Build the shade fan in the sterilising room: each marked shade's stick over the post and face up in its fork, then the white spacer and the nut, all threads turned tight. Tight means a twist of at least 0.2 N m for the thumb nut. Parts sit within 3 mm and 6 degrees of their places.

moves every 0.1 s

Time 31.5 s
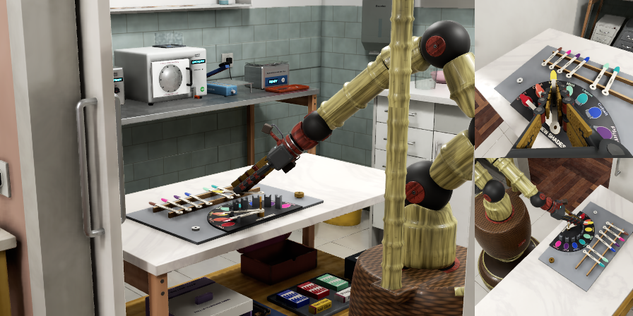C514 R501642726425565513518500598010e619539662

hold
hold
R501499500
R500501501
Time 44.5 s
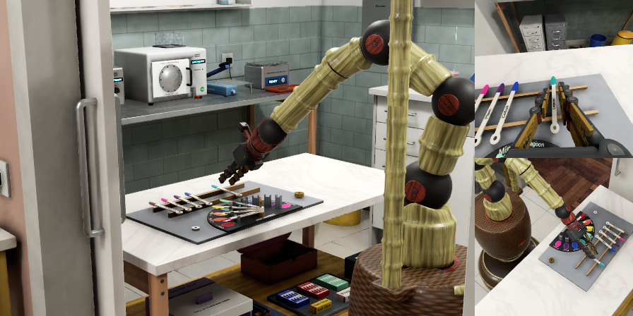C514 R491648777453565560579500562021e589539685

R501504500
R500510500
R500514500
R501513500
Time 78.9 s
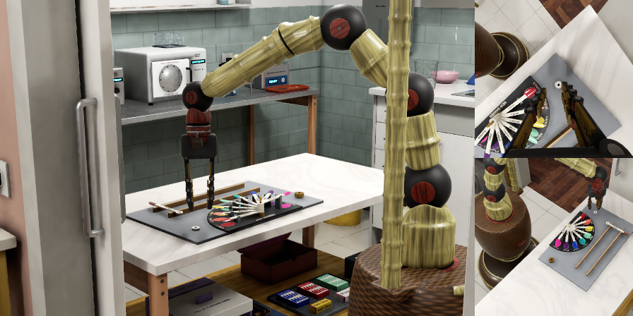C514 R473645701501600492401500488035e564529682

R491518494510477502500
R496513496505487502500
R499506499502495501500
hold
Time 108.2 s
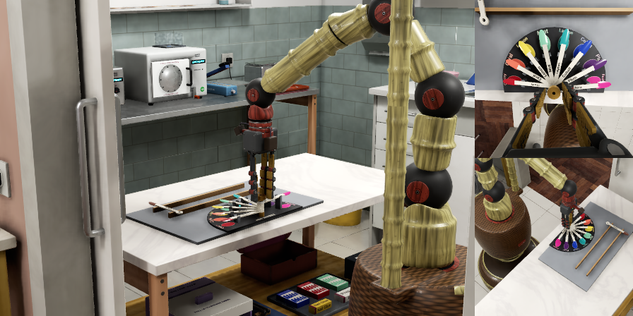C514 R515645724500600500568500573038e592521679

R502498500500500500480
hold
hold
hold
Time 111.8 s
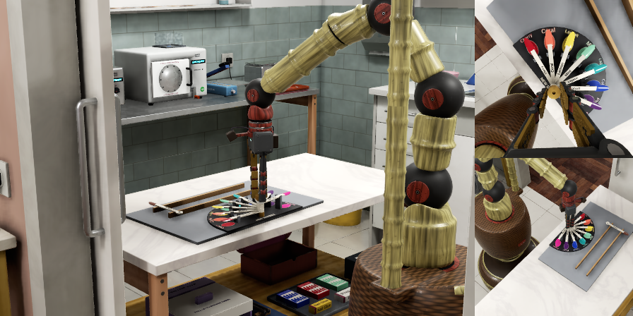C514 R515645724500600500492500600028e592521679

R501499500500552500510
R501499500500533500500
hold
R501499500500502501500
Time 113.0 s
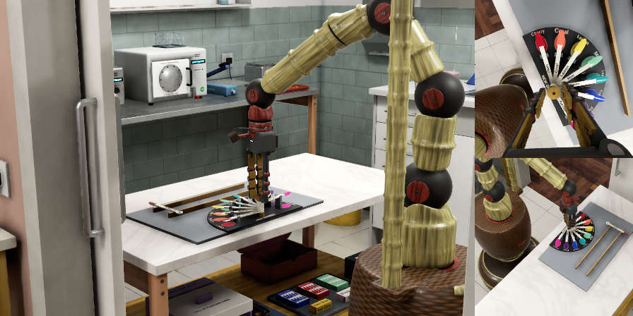C514 R515645724500600500449500586038e592521679

R502498500500444500500
R502498500500443500500
R501498500500443500500
R501499500500444500500
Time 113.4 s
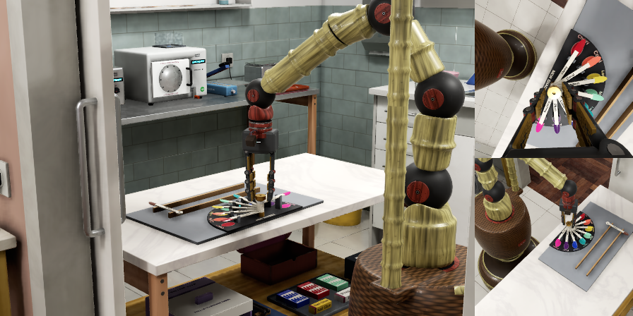C514 R515645724500600500402500520038e592521679

R501498500500444500500
R502498499500444500500
R501498499500448500500
R501499500500467500500
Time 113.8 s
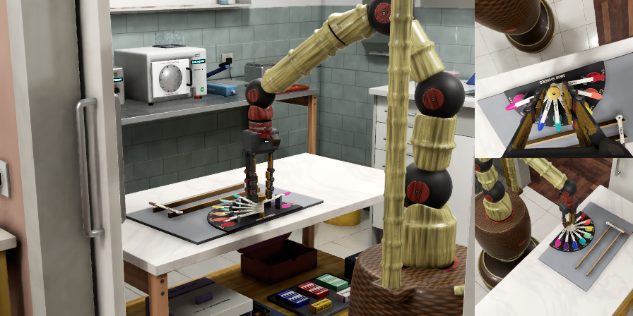C514 R515645724500600500416500446038e592521679

hold
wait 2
R502498500500500500480
hold
hold
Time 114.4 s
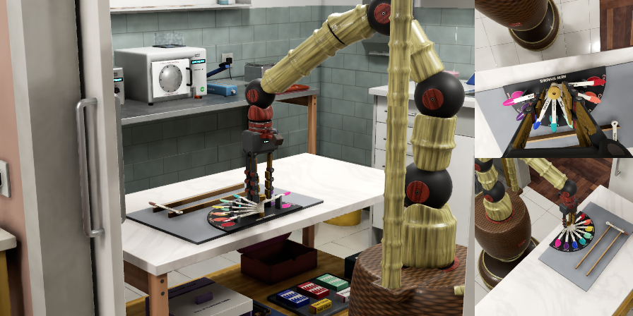C514 R515645724500600500418500442038e592521679

hold
hold
hold
hold
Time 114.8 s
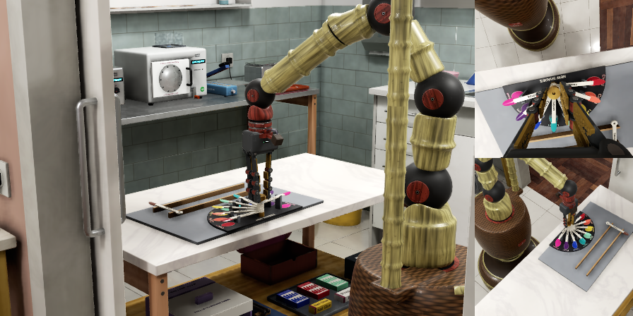C514 R515645724500600500418500442029e592521679

hold
hold
hold
R501498500500502501500
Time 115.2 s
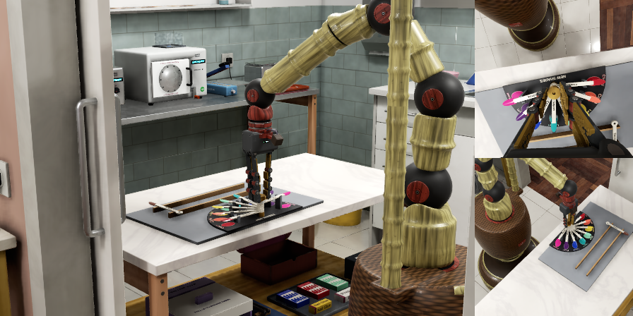C514 R515645724500600500418501442028e592521679

R501498500500512501500
R501498500500524501500
R501498500500530501500
R501498500500531501500
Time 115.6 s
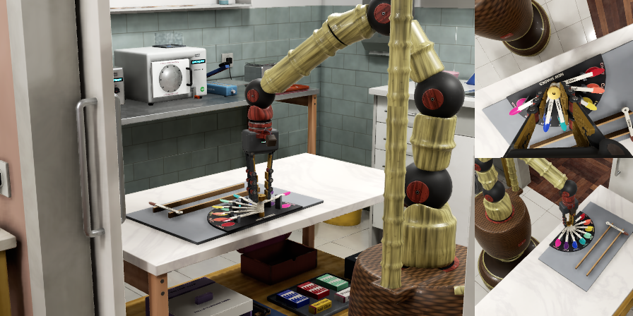C514 R515645724500600500405500469028e592521679

R501498500500530501500
R501498500500530501500
R501498500500530501500
R501498500500531501500
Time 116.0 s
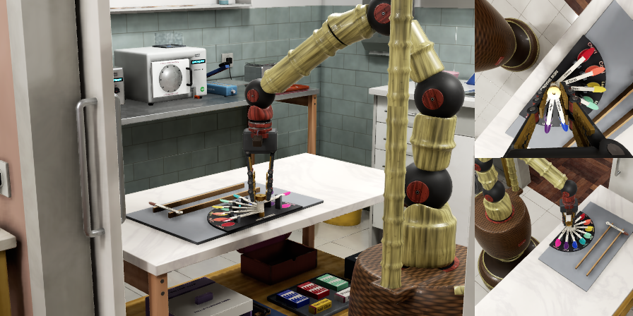C514 R515645724500600500401500513028e592521679

R501498500500531501500
R501498500500529501500
R501498500500522501500
R501498500500498500500
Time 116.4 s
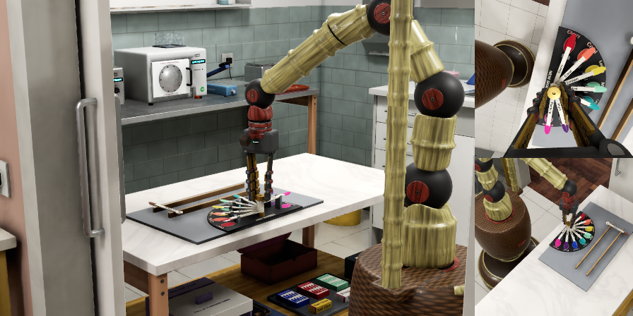C514 R515645724500600500414500551028e592521679

hold
hold
hold
hold
R501499500500507500500
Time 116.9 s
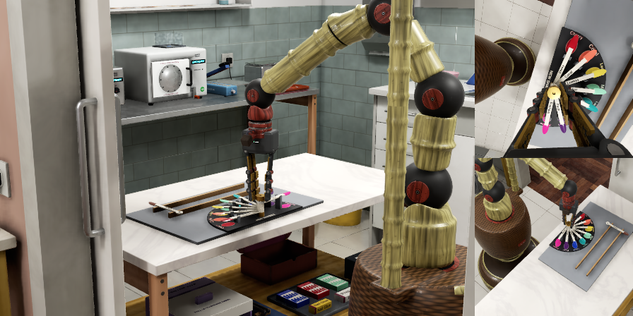C514 R515645724500600500410500544028e592521679

R501499500500515500500
R501499500500517500500
R501499500500514500500
R501499500500509500500
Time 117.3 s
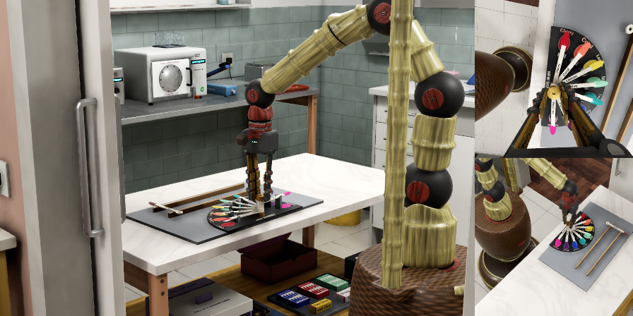C514 R515645724500600500420500560027e591521679

hold
hold
R501499500500501500513
hold
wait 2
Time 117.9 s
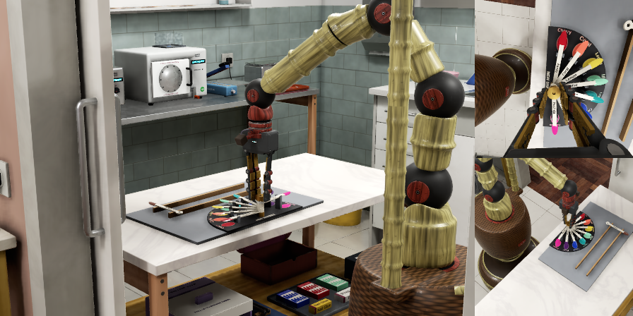C514 R515645724500600500422500563028e591521679

hold
hold
hold
hold
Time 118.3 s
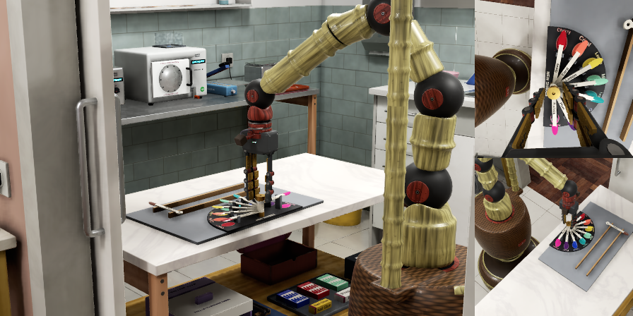C514 R515646724500600500422500563041e591521679

R502498499500500500520
R502496500
R501493500
R501483500
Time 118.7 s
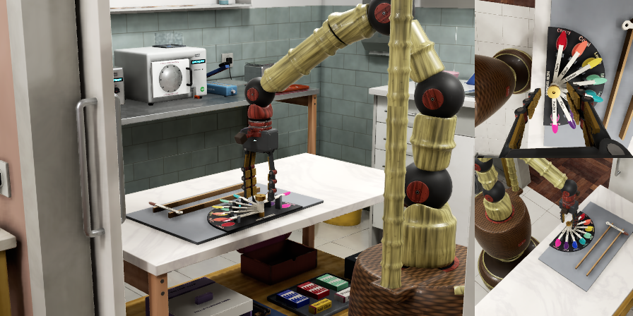C514 R515644724501600500422500563061e592521679

R504472498
R513462493
R522457488
R530460483
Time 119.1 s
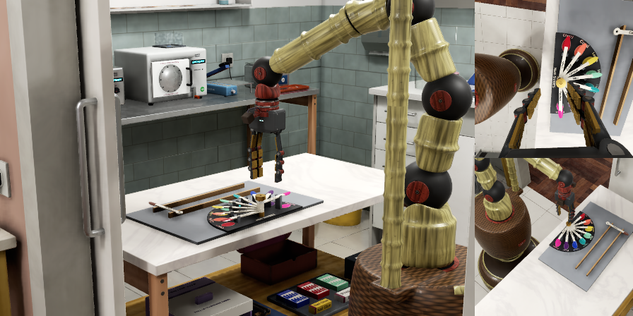C514 R521628720500600500422500563061e602518673

R533467482
R526479486
R516489492
R506496497
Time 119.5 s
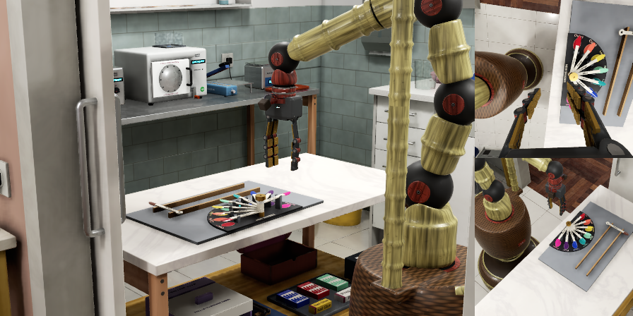C514 R530621715500600500422500563061e614516666

hold
hold
hold
hold
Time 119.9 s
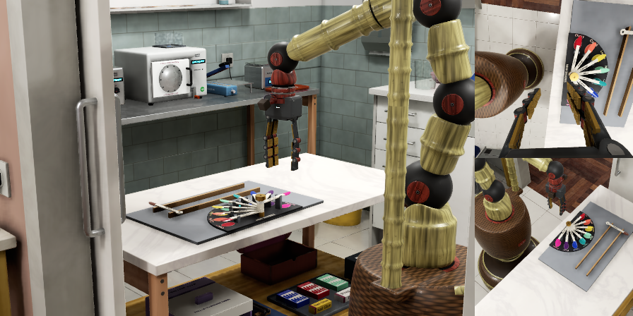C514 R530621715501600500422500563061e614516666

hold
hold
hold
hold
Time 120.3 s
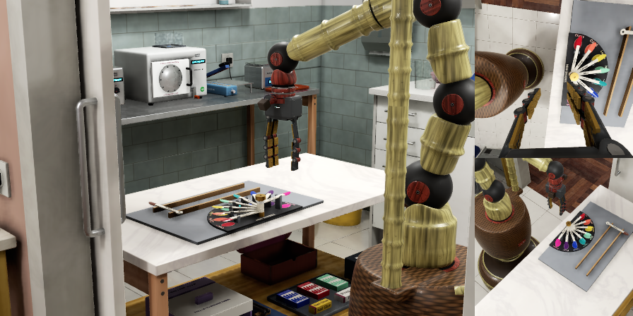C514 R530621715501600500422500563061e614516666

hold
hold
hold
hold
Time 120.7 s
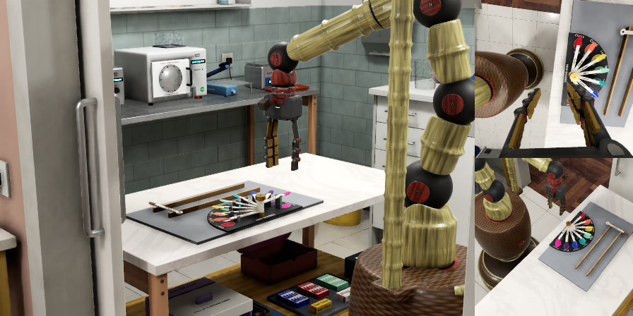C514 R530621715501600500422500563061e614516666

done
